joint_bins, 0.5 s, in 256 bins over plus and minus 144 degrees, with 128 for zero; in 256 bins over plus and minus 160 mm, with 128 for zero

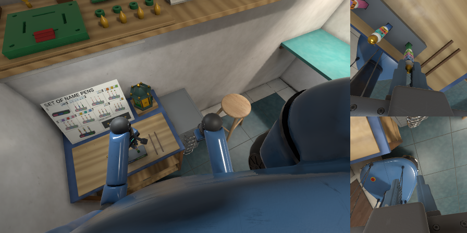R joints 9 -21 134 1 -108 -9, 311 -250 199, 10 0 -100, 0 -100 0, 28. L joints -21 2 109 0 -110 60, 415 87 172, 0 0 -100, 62 -78 0, 12. Torso joints 768. Base. Camera 92 -24 927, 47 -18 -87, -35 -94 0

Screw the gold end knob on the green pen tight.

128 128 128 128 128 128 75 128 128 128 128 128 73 25 128 128 128 128
